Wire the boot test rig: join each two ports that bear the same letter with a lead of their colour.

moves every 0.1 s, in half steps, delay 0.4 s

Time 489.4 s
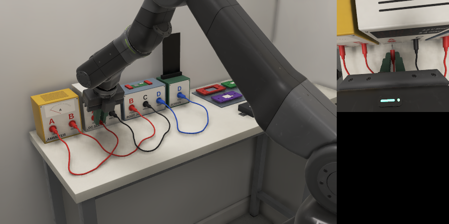C524 R446622502476591535582500557010e505512425

R496496509
R494498509
R492498512
R492498512
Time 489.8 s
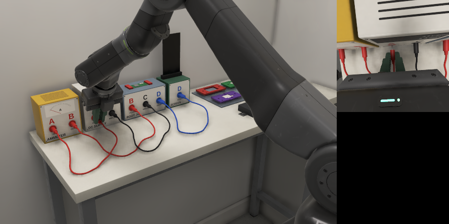C524 R445622504477591534582500557010e505513426

R493498514
R491498516
R488498519
R486498521
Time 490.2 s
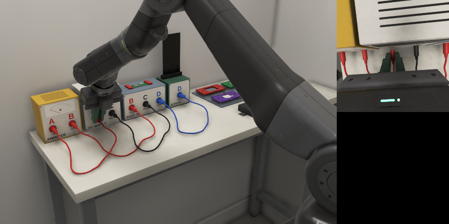C524 R444622505477591534582500557010e504515427

R489498517
R489498517
hold
hold
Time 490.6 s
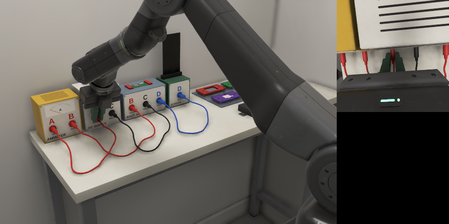C524 R443622506477592533582500557010e503516427

R497498507
R502498500
R504498497
R504498497
hold
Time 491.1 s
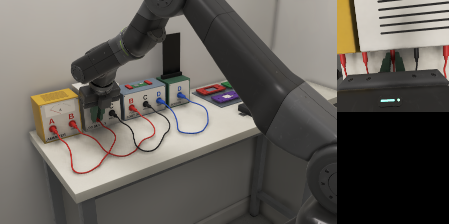C524 R443622506478592533582500557010e503517428

hold
R504498497500500500512
hold
hold
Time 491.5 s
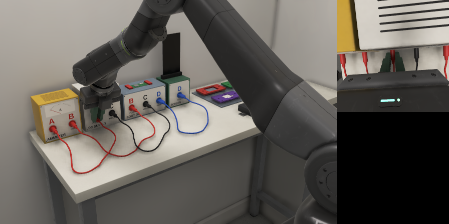C524 R443622506476591535582500557010e504515427

R504498497
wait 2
R507488493
R516470480
R532448467
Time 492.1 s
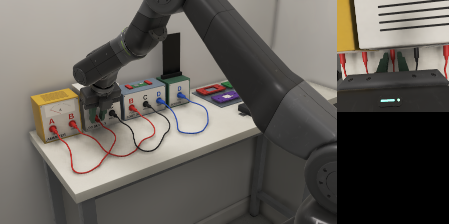C524 R443622506476591535582500557022e504515427

R550430457
R568418455500500500540
R585416458500500500540
R593420464500500500540
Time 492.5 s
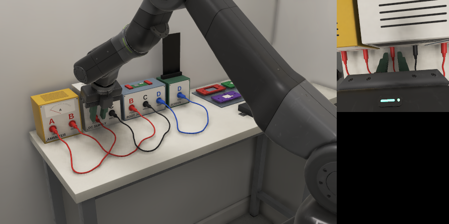C524 R445619504476591535582500557022e505512425

R594426472500500500535
R585440478
R568454484
R543470489
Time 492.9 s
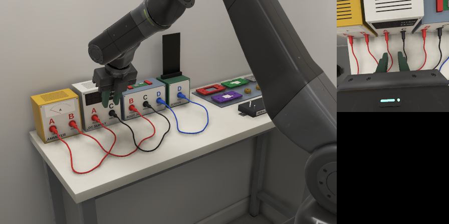C524 R459603495476591535582500557035e519495415

R517486494
R504496499
hold
hold
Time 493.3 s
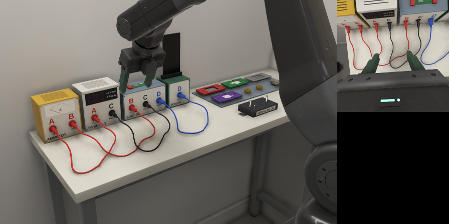C524 R477589490475590535582500557070e534483407

hold
hold
hold
hold
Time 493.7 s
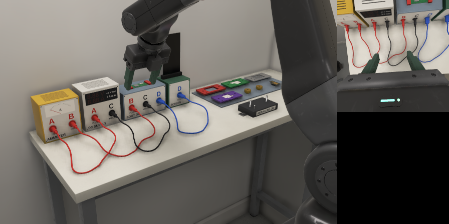C524 R479588489476591535582500557070e536482406

hold
hold
hold
hold
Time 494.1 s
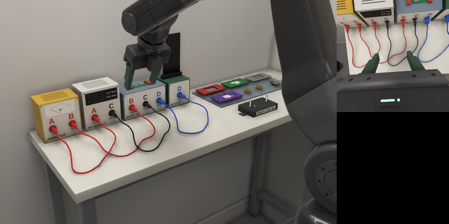C524 R479588489476591535582500557070e536482406

hold
hold
hold
hold
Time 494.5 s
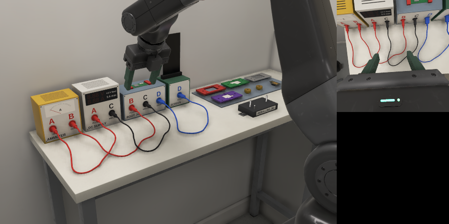C524 R479588489476591535582500557070e536482406

done
